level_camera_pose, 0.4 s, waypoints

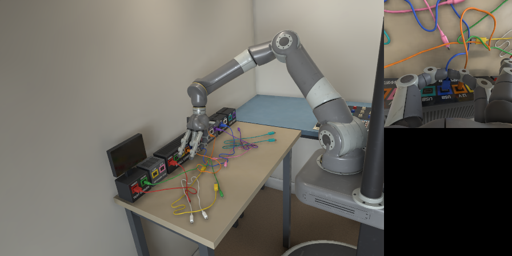R -42 610 1145, -11 98 -18, -51 -21 -83, 0, tips 0 -13 158, 30 120 161, 0 7 159, -30 120 161. Base. Camera 653, -5 40 92, 99 13 0
R489653536489598482449479417000t500500500i500500500m500500500r500500500 B500500500

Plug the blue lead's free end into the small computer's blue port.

R487653537489598482449479416000t500514491i500487509m500476484r500487509
